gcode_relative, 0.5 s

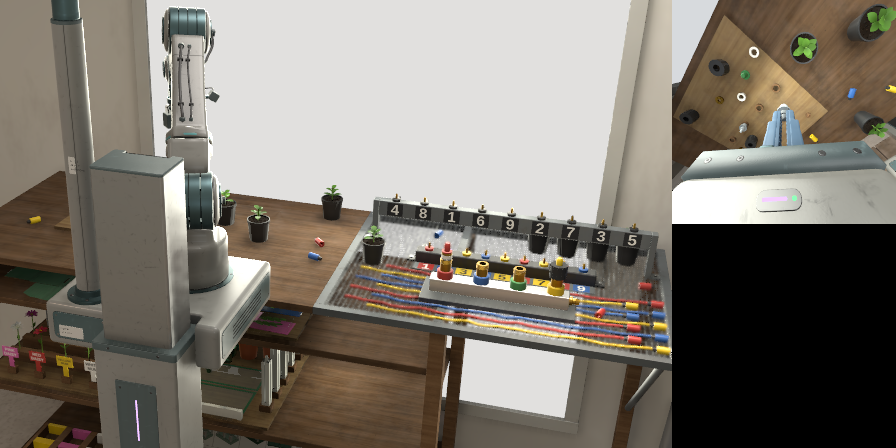R 585 249 193, 1 -1 -100, -70 -72 0, 6. Base. Camera -1425 -670 962, 89 22 -40, 26 -97 3

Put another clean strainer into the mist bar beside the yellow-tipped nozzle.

G91 G1 X-26.6 Y-119.6 Z1.7 A0.5 B0.4 C5.6 S0.0
